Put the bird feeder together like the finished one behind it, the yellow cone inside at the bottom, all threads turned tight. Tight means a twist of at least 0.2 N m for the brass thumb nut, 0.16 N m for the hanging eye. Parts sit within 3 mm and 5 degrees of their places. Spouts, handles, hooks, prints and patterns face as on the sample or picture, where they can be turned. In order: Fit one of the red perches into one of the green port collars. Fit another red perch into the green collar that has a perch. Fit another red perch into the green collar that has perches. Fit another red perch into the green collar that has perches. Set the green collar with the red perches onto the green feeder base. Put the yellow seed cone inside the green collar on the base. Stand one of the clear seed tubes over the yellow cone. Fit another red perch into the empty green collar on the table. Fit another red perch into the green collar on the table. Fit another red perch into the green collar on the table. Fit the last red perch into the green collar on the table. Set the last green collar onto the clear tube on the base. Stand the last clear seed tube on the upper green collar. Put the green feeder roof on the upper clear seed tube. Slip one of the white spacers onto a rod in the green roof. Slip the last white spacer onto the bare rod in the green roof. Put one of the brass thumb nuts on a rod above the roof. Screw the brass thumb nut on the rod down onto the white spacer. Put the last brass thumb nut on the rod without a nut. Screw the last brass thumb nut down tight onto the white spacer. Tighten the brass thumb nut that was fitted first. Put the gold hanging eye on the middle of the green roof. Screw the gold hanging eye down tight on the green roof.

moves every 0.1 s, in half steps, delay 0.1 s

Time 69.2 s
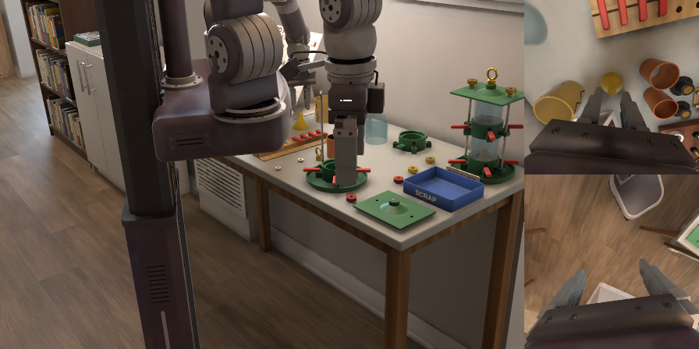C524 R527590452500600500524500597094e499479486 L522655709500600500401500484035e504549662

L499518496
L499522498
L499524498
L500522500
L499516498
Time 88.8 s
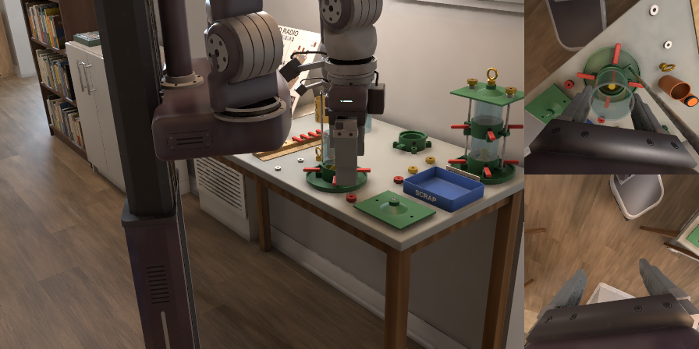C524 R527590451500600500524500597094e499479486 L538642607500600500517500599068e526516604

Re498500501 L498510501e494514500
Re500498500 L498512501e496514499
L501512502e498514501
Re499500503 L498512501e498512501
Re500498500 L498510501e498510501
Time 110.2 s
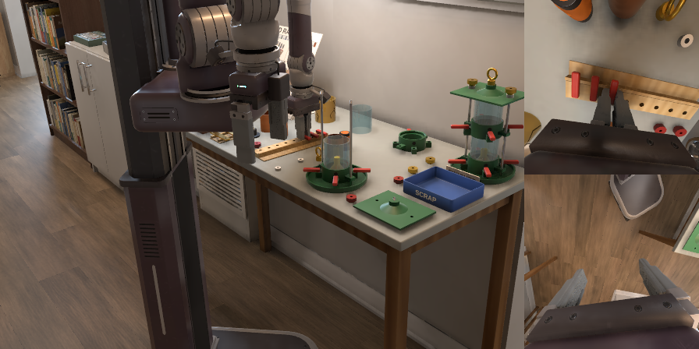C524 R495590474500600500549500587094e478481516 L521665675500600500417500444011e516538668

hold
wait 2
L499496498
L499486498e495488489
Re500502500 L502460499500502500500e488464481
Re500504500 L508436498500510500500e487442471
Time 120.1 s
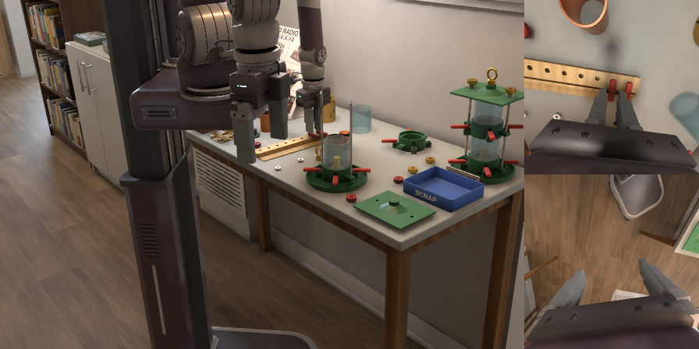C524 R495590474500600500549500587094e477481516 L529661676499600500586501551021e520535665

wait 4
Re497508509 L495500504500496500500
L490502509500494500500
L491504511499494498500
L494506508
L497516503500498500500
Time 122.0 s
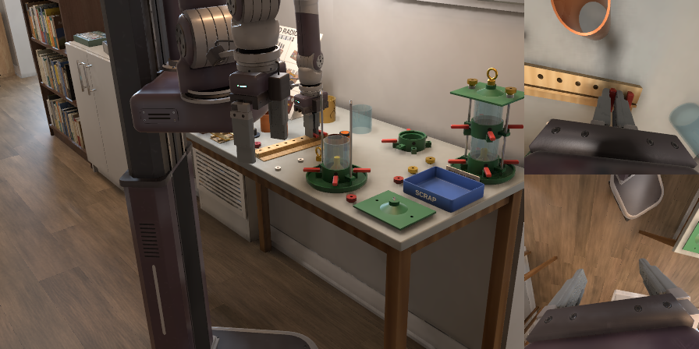C524 R495590474500600500549500587094e477482518 L528665678500600500584500555011e520539668

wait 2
L500496500
L500488500
L499468498
L501448496
L515426489500506500500
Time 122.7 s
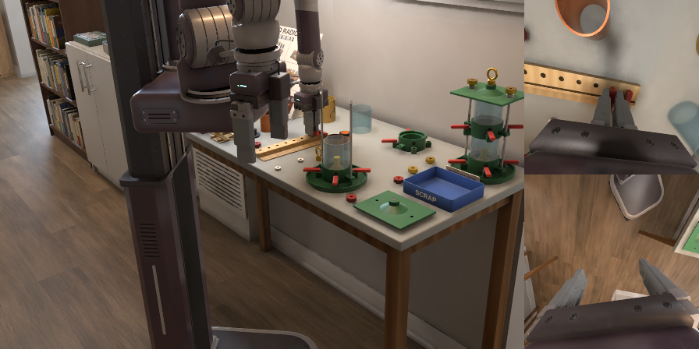C524 R495590474500600500549500587094e477482518 L528662678500600500584500555011e519536667

L533412479500514500500
L561420466500522500500
L584436455498526501500
L602460445498528501500
L613478440497530499500
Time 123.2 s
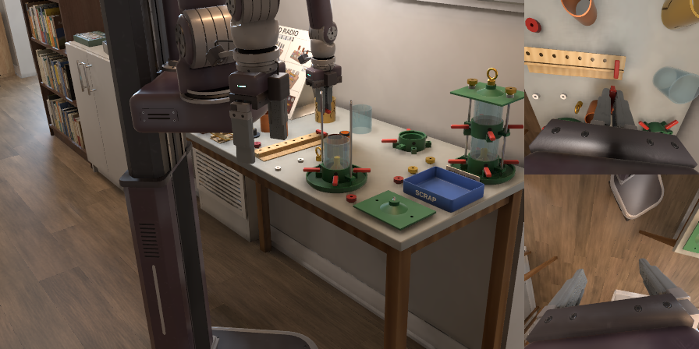C524 R495590474500600500549500587094e477482518 L539643672500600501591500542011e523519656

L616490437497530499500
L616496437497530499500
L616500437497528499500
L617504438499528498500
L613514440499528496500
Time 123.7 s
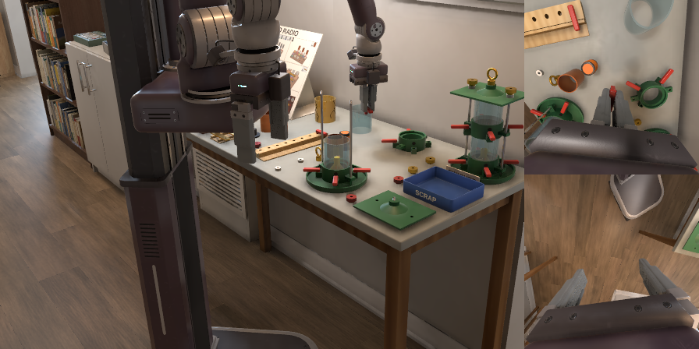C524 R495590474500600500549500587094e477482518 L569640655499600501599501517011e538522643

L607528441497528497500
L590548451497526499500
L568562464499522498500
L542562479499516496500
L520552490
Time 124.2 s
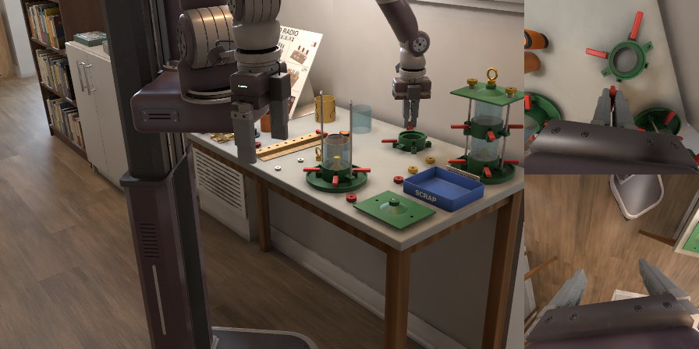C524 R495590474500600500549500587094e477482518 L594650642499600500600501493011e553537635

L505536496499504498500
L499522498
L499512498
L500506500
L500502500
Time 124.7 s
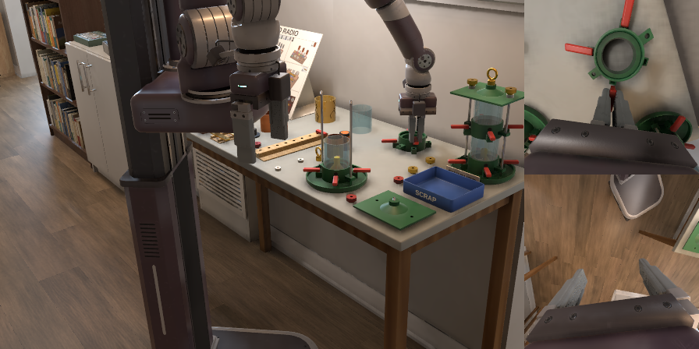C524 R495590474500600500549500587094e477482518 L597659640500600500599500489011e555546634

hold
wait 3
L498498501
L496498501
hold
hold
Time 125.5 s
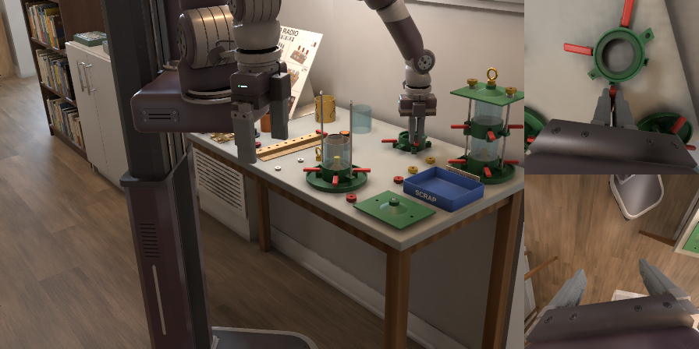C524 R495590474500600500549500587094e477482518 L597660640500600500599500489011e555546634

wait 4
L497500505502498499500
L499502509
L499504509
L500506506
L499508504
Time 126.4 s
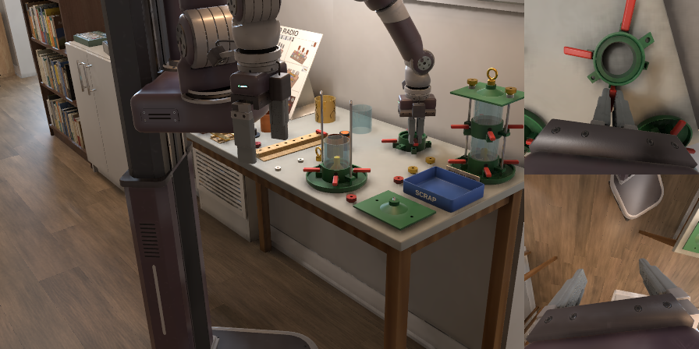C524 R495590474500600500549500587094e477482518 L597661642500600501599500490011e555547635

L498508501
L498508501
L498508501
L498506501
hold
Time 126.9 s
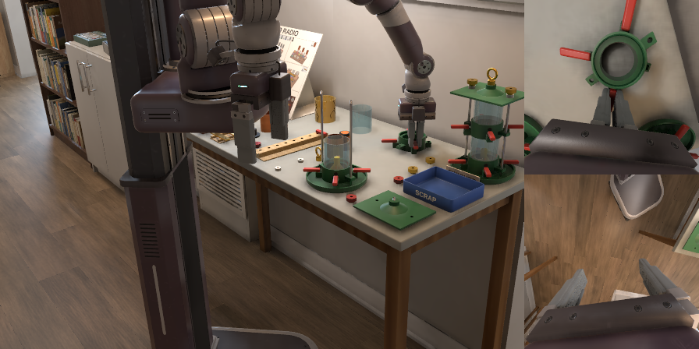C524 R495590474500600500549500587094e477482518 L597663642500600501599500490011e556550635

hold
L497506499e495508497
Re497502505 L497514499e495516497
L498516501
L498518501
L498518501
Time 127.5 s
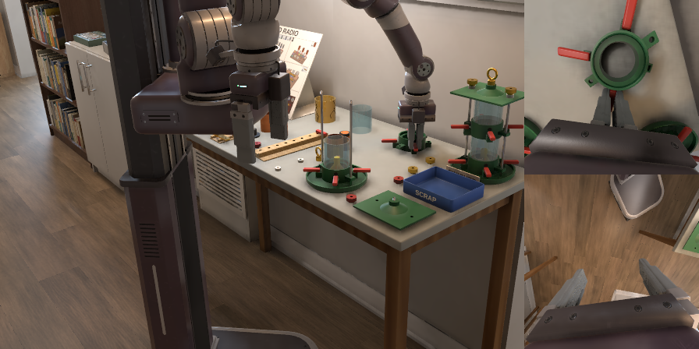C524 R495590474500600500549500587094e477482518 L597665642500600501599500490011e555552635

L498516501
hold
hold
L498512501
hold
hold
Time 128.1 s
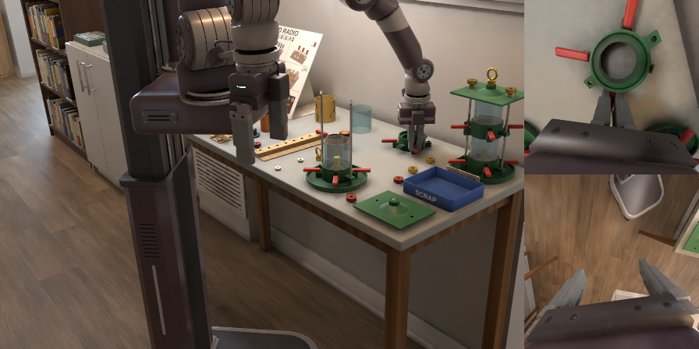C524 R495590474500600500549500587094e477482518 L597666642500600501599500490011e556553635

L498506501
L498502501500500500510
L498500501
hold
hold
hold
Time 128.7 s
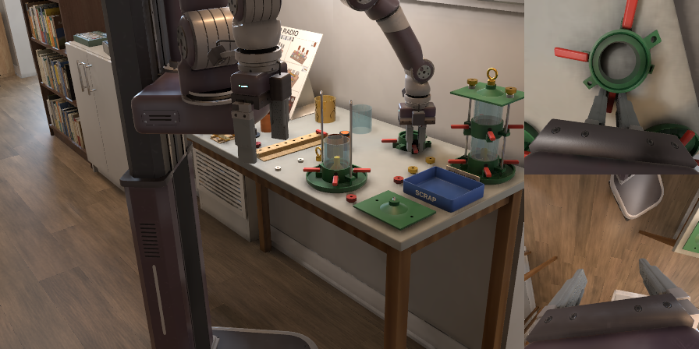C524 R495590474500600500549500587094e477482518 L597666642500600501599500490021e556553635

L497494499
L498486501
L494466502
L489446505500496500500
L471428515500488500500
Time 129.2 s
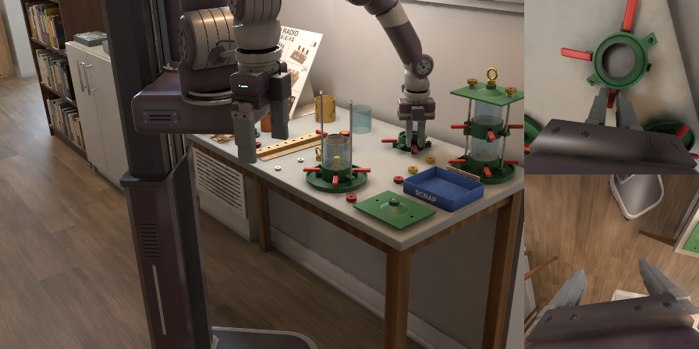C524 R495590474500600500549500587094e477482518 L597661642500600501600500490021e555550635

L450420526500482500500
L425432542498476501500
L406452554498472501500
L392474563499472503500
L385488567501472502500
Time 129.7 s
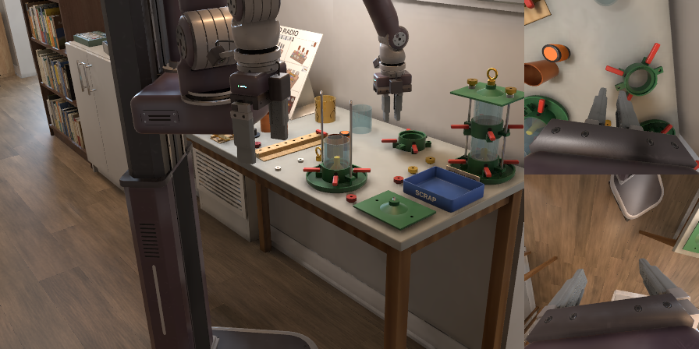C524 R495590474500600500549500587094e477482518 L579645653501600500599499510021e545530640

L383496568501470502500
L383502568501470502500
L385508567499470503500
L390516564499470503500
L404532555501472502500
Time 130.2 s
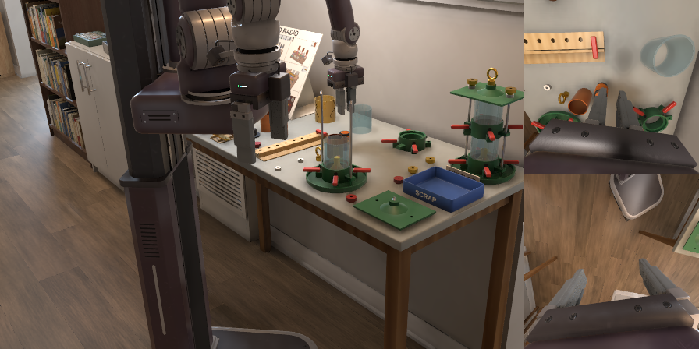C524 R495590474500600500549500587094e477482518 L550646671501600499593500536021e530523654

Re500498500 L424548545503476501500e463540543
L451554530503484501500
L473550515501490502500
L489538505
L497524503
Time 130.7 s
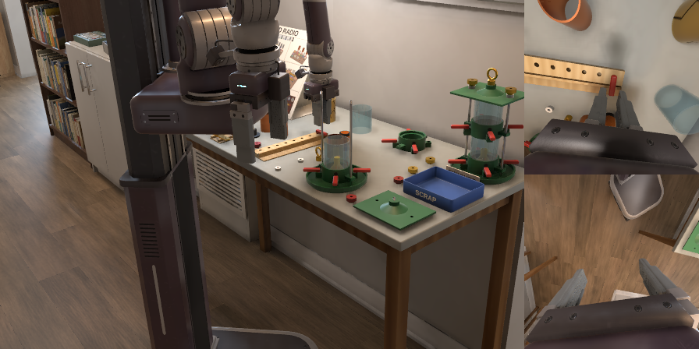C524 R495590474500600500549500587094e477482518 L535658679500600499586500551021e522532664

L500514500502500499500
L500506500
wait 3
L499500498
hold
hold
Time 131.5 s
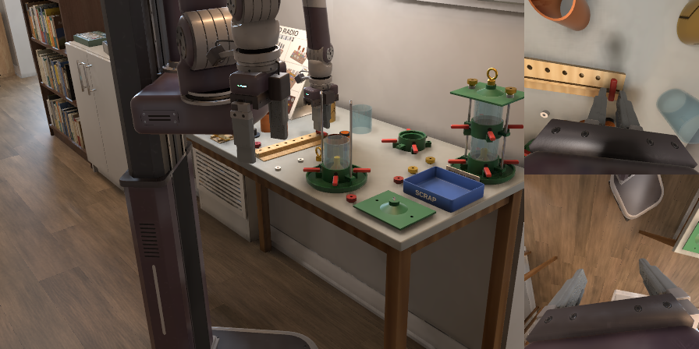C524 R495590474500600500549500587094e477482518 L535661680500600500586500551021e523536666

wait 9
L498500507500496500500
L493502513500494500500
L492504513500494500500
L493506511503494501500
L495514506
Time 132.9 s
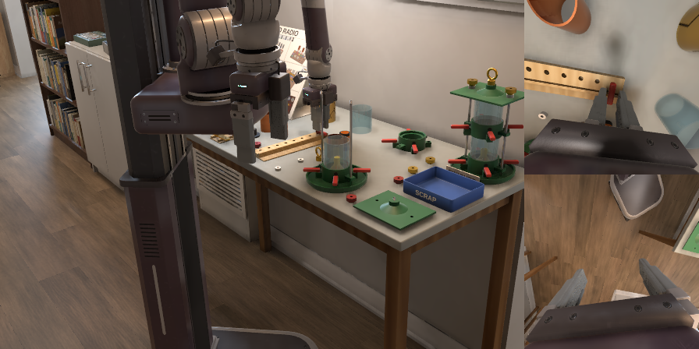C524 R495590474500600500549500587094e477482518 L534661682500600500584500554021e522537667

L498520501500500500500
L500516500
L500508500
hold
hold
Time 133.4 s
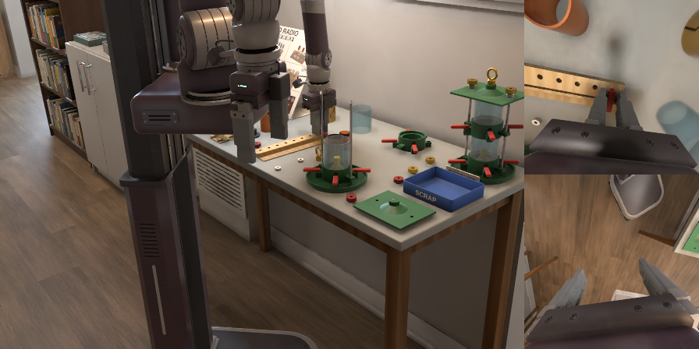C524 R495590474500600500549500587094e477482518 L534665683500600500584500555021e523540668

L500500500500500500479
hold
hold
hold
hold
hold
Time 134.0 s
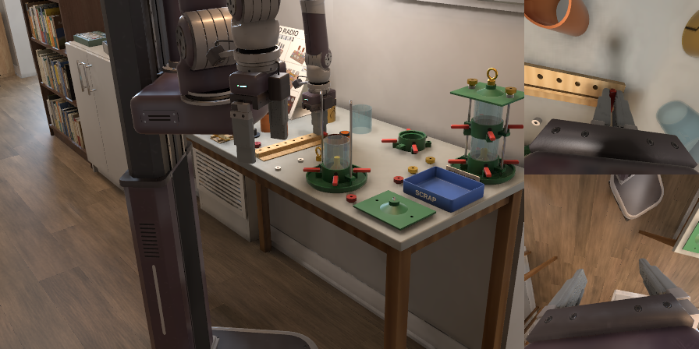C524 R495590474500600500549500587094e477482518 L534665683500600500584500555011e523540668

L499494498
L499486498
L500466500
L503446497500498500500
L520424490500490500500
L542412481500482500500
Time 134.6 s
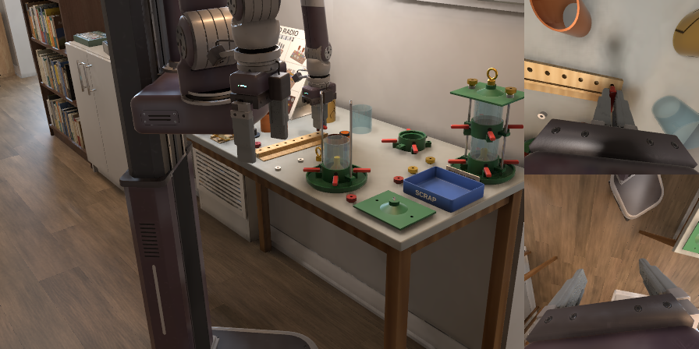C524 R495590474500600500549500587094e477482518 L534659682500600500583500555011e522534667

L570418470498474501500
L594438458498466501500
L611462453498464501500
L621480452497464499500
L625492451497464499500
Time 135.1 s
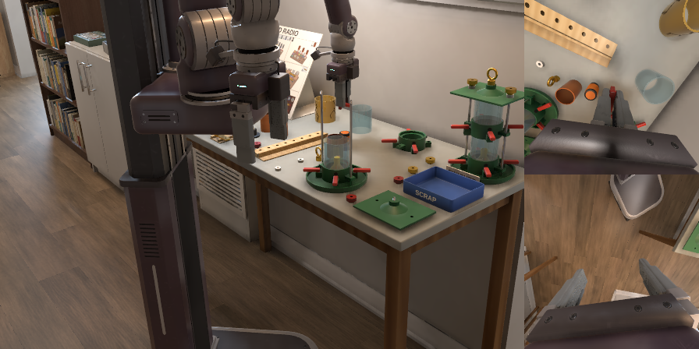C524 R495590474500600500549500587094e477482518 L551641675500600501569499572011e529521654

L626496448499462498500
L626502448499462498500
L624506449499462496500
L622518454499464496500
L620532461499464498500
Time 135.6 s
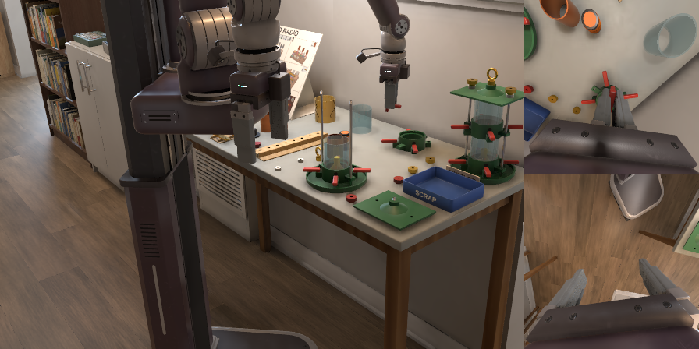C524 R495590474500600500549500587094e477482518 L587641661499600501538500592011e546529645

L609548474499468498500
L593560488501472496500
L562560497501480496500
L535550499499488498500
L515536500499494498500
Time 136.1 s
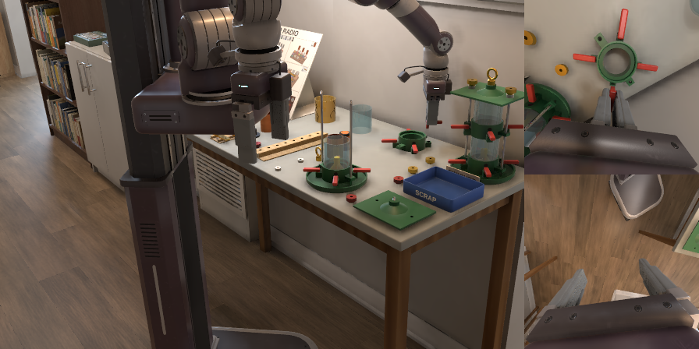C524 R496590474500600500549500587094e477482518 L612653655499600500513500599011e559553641

L504524499
L500514500
L500506500
hold
hold
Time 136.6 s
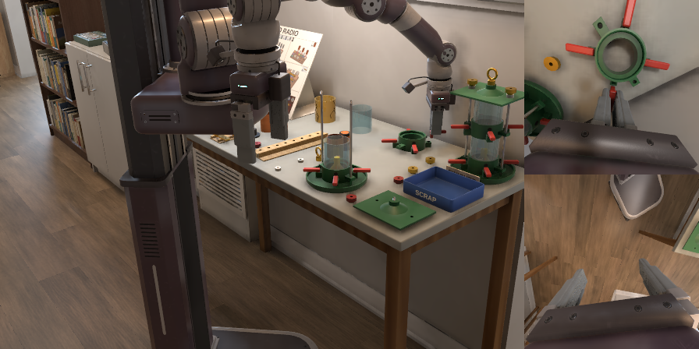C524 R495590474500600500549500587094e477482518 L615660655499600500510500599011e560561641

hold
hold
hold
L496498501
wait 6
L494498500
L490500501499500498500
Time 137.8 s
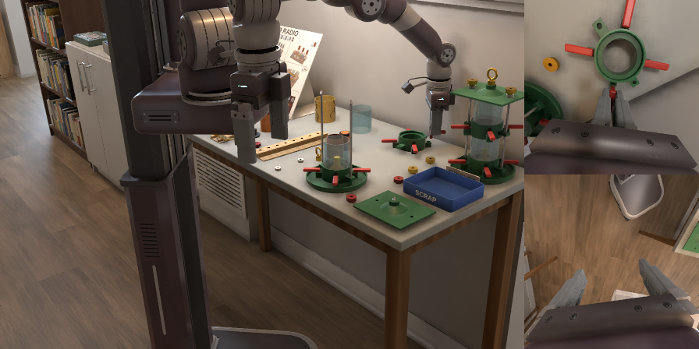C524 R495590474500600500549500587094e477482518 L614660655499600500510500599011e560561641

L490504501
L492508500499500498500
L496508501
L496508501
L498510501
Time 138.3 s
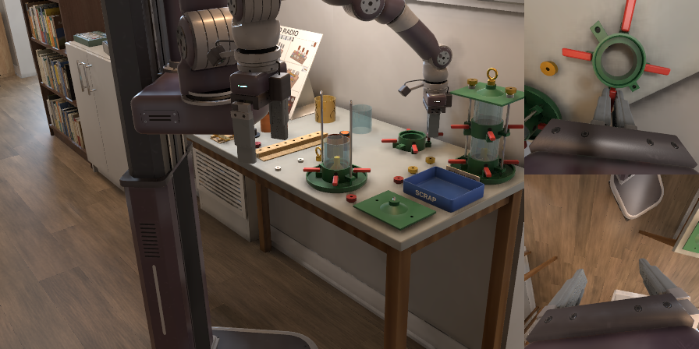C524 R495590474500600500549500587094e477482518 L613662655501600500510500599011e560561642

L497510499
hold
hold
hold
L498508501
L498514501
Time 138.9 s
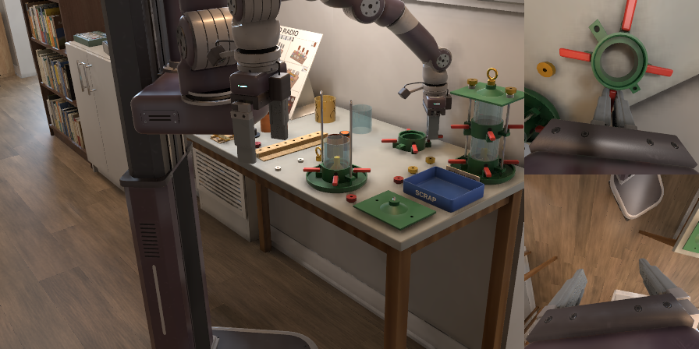C524 R495590474500600500549500587094e477482518 L613663655501600500510500599011e560562642

L497518499
L497520499
L497520499
L497516499
L497514499
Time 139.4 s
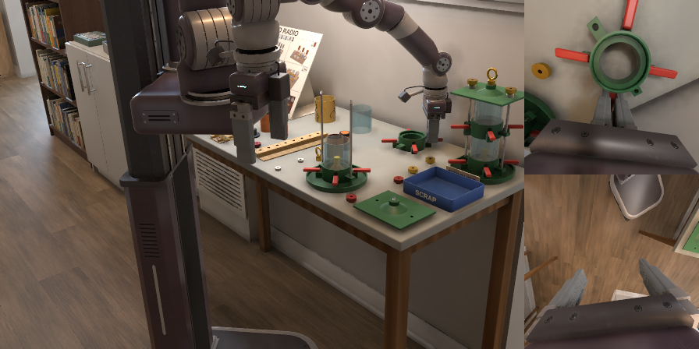C524 R495590474500600500549500587094e477482518 L613666655501600500510500599011e560566642

hold
hold
L497508499
L497502499500500500510
hold
L498500501
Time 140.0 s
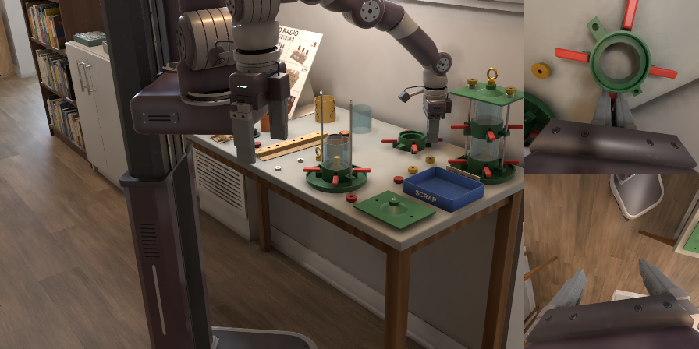C524 R495590474500600500549500587094e477482518 L613666655501600500510500599011e560565642

hold
hold
L497492499
L497484499
L496464499500494500500
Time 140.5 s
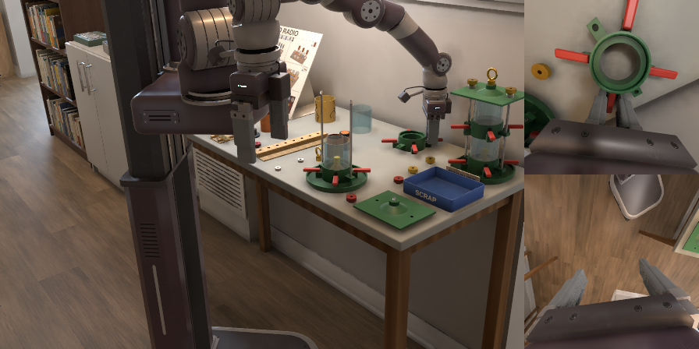C524 R495590474500600500549500587094e477482518 L613666655500600500510500599021e560565642

L488444502500486500500
L471426503500464500500
L453420504500444500508
L441434512500438500500
L436460524499440503500
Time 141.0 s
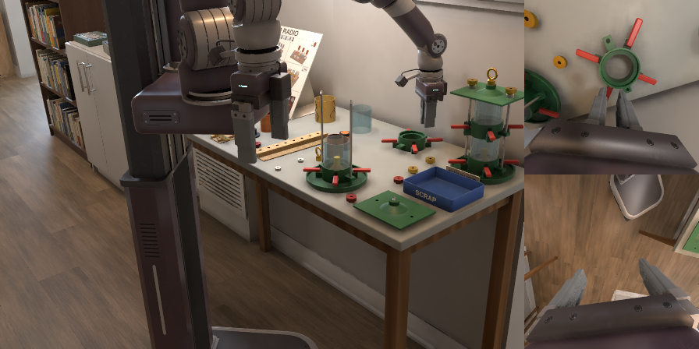C524 R495590474500600500549500587094e477482518 L607651656501600501486500599028e557547642

L442496529499444503500
L452526528499448503500
L469544520501460502500
L483544512500474500500
L491536505500488500500
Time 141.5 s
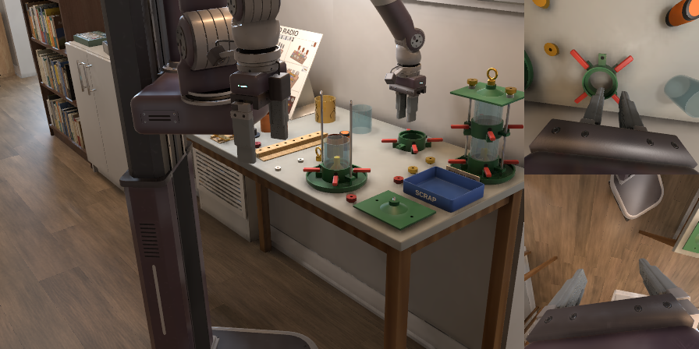C524 R495590474500600500549500587094e477482518 L595652662500600500441500581029e552541647

L494522502500496500500
L498512501
L500506500
hold
hold
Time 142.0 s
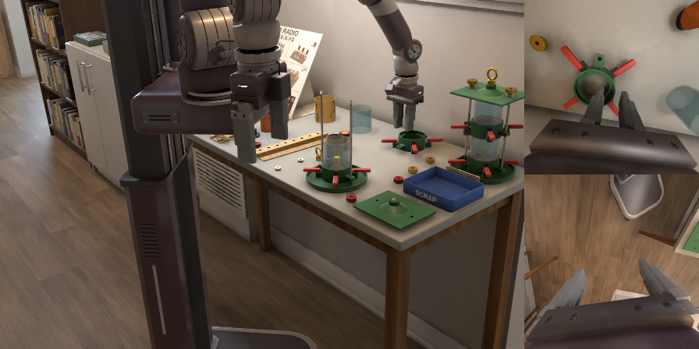C524 R495590474500600500549500587094e477482518 L594658663500600500437500578029e552546648

hold
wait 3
L496502499
L496506499
L497516499
L498524501
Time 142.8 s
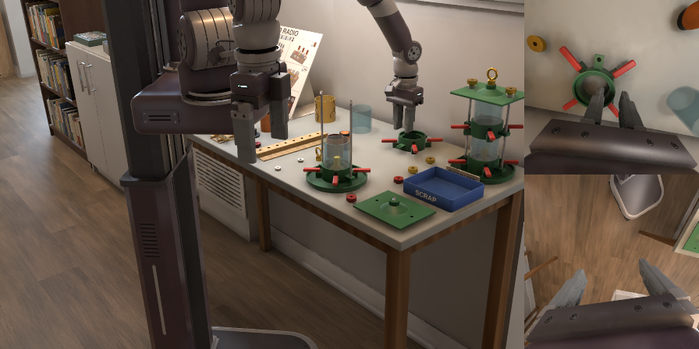C524 R495590474500600500549500587094e477482518 L593659663500600500437500578029e552547648

L498530501
L498528501
L497518499
L499506498
hold
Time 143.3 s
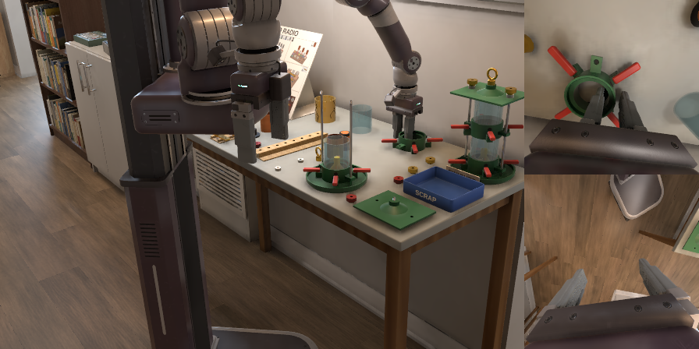C524 R495590474500600500549500587094e477482518 L593666663500600500437500578029e553553648

L498498501
L498498501499500498471
hold
L498498501500500500500
hold
hold
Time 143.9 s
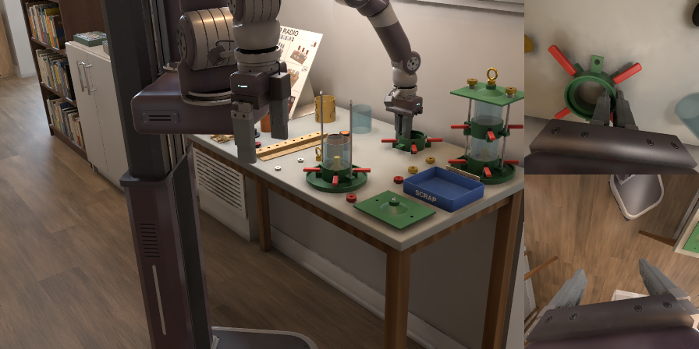C524 R495590474500600500549500587094e477482518 L593666663500600500437500578013e553553648

hold
L499492498
L497484499
L497462497500504500500
L491440490500512500500
L478414476500528500500
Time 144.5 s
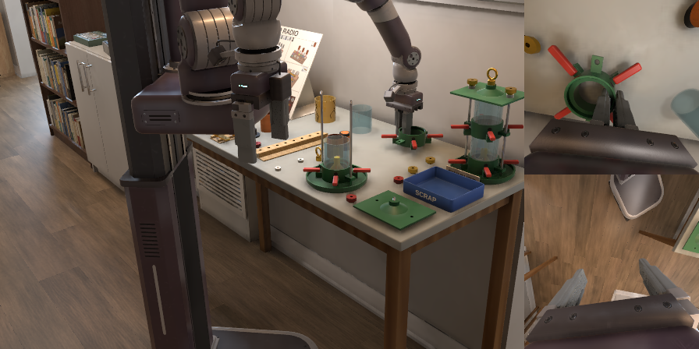C524 R495590474500600500549500587094e477482518 L593661662500600500439500579013e553550648

L464400459500544500500
L452394441501558502500
L443396430499566503500
L436400422499568503500
L433404418499568503500
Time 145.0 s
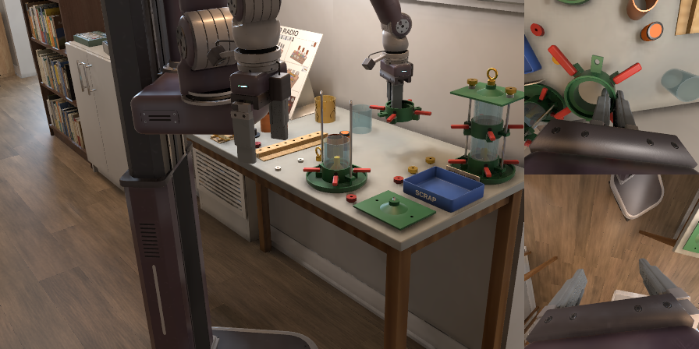C524 R495590474500600500549500587094e477482518 L584638651501600501476500597013e544523639

L433408418499570503500
L432412416499570503500
L430414415499572503500
Re500502500 L430414415499572504500e424424459
Re500504500 L430424417499568503500e439424465
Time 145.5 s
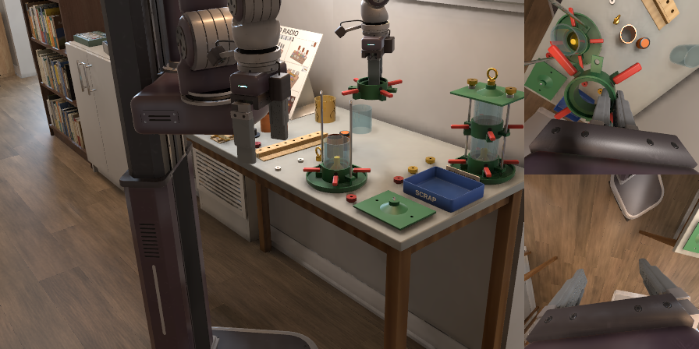C524 R495590474500600500549500587094e477482518 L564611627502600501544499590013e523501626

L433438420499564503500
L444464434499552503500
L455488451497538503500
L475506472497522503500
L490516488499510503500
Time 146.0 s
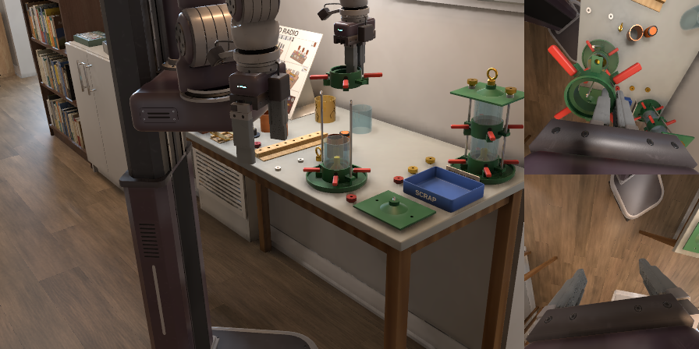C524 R495590474500600500549500587094e477482518 L550601610501600500580499560013e508488619

L497514497
L500508500
hold
hold
hold
hold
